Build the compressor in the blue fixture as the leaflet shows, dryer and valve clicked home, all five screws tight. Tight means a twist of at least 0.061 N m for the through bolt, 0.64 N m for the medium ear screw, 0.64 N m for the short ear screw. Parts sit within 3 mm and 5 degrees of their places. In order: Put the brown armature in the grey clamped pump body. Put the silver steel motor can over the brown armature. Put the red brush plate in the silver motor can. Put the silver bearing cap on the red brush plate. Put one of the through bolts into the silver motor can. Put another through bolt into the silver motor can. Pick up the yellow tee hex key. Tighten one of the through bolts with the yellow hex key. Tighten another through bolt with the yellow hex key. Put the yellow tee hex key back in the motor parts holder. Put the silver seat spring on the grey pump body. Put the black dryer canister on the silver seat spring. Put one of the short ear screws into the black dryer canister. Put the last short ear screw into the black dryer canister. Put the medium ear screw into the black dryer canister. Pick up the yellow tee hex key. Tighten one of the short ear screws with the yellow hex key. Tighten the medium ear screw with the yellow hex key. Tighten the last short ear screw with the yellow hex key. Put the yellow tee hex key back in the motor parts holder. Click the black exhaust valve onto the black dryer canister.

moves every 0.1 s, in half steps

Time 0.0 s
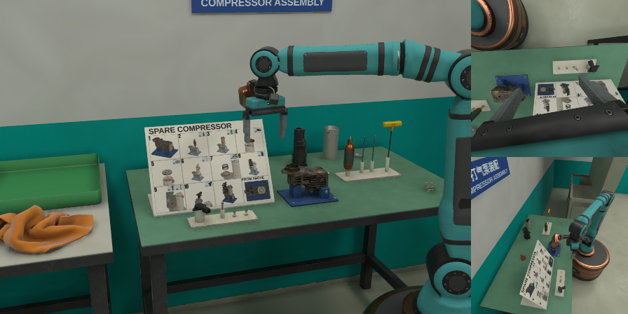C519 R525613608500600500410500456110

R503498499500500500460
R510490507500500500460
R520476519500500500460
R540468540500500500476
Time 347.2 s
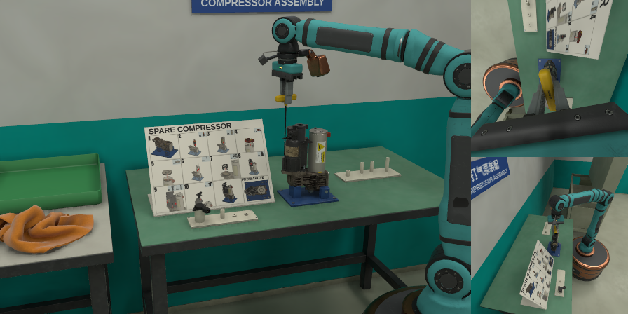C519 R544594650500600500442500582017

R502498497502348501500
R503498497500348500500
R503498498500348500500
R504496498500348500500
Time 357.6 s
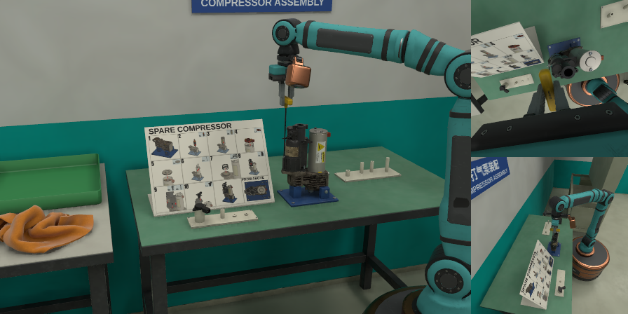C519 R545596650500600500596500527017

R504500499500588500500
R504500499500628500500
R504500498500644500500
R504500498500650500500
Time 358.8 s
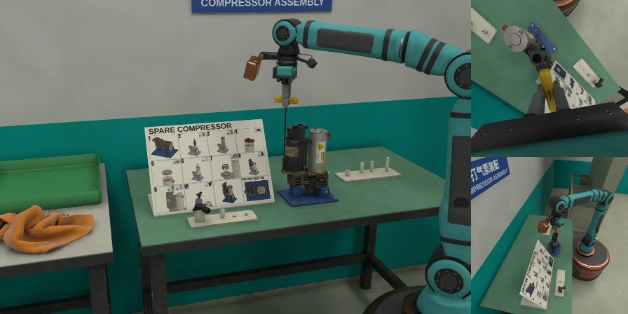C519 R545596650500600500462499407017

R502500499500652500500
R504500498502652499500
R503500497502652499500
R501500498501654498500
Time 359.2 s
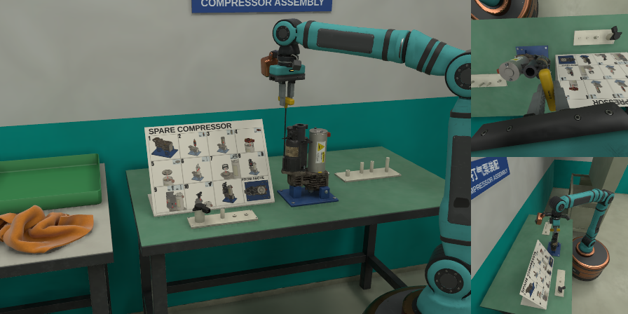C519 R545596650499600500411499454017

R503500499499654497500
R502500501499652498500
R504500500500652498500
R504500499500652498500
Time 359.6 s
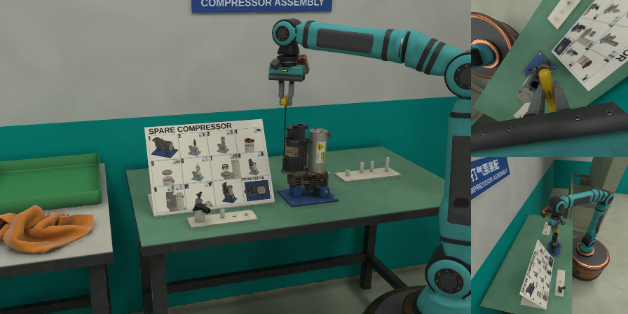C519 R544596650500600500405500532017

R504500499499646498500
R503500501499608498500
R503500500499564499500
hold
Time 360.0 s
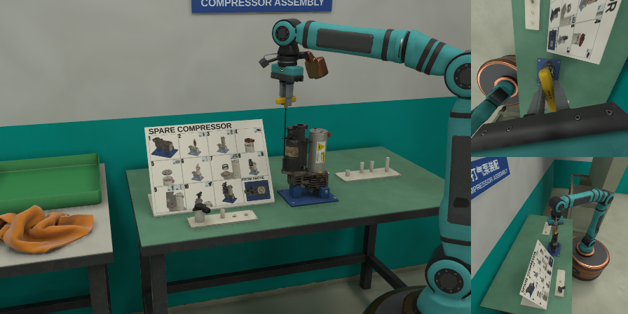C519 R544596650500600500445500583017

hold
hold
hold
R504500498500544500500
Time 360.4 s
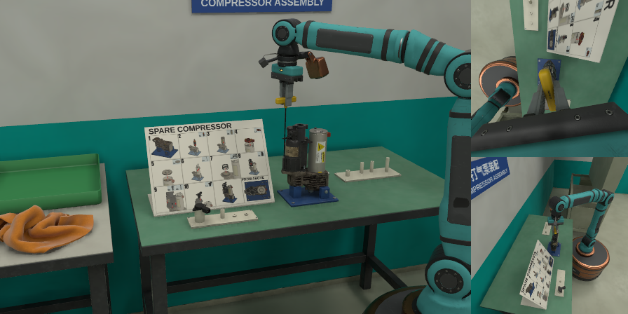C519 R544596650500600500446500584017

R504500498500580500500
R503500499500582500500
hold
hold
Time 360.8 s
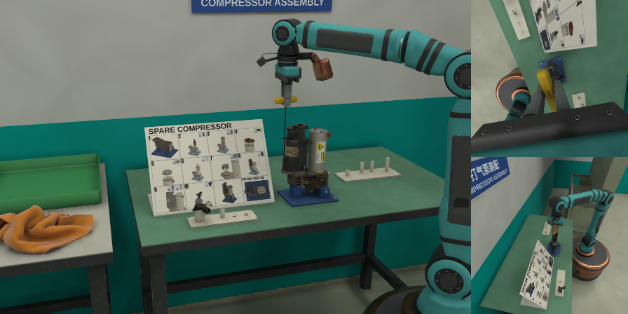C519 R544596650500600500478500597019

R504500499500514500500
hold
hold
R502498500500488500500
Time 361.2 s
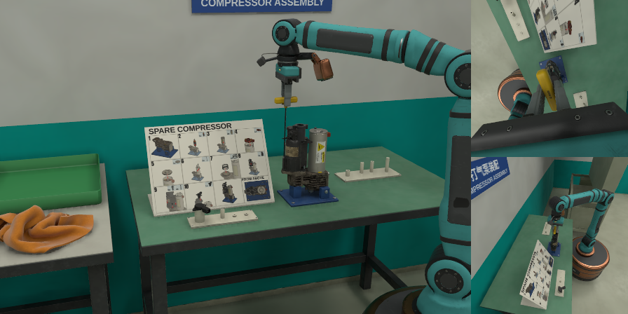C519 R545596650500600500480500598019

R502498500500470500500
R502498500500468500500
hold
hold
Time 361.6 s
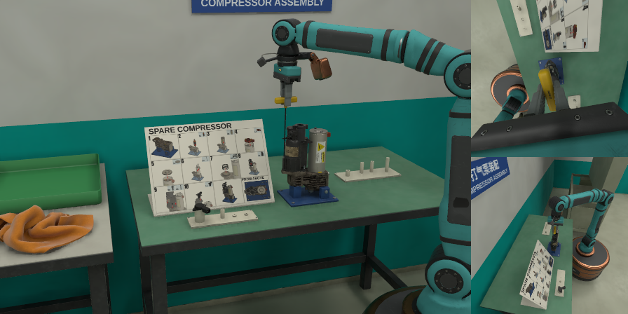C519 R544596650500600500466500594017

hold
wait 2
R503498499500494500500
R503496499500490500500
R504490500500490500500
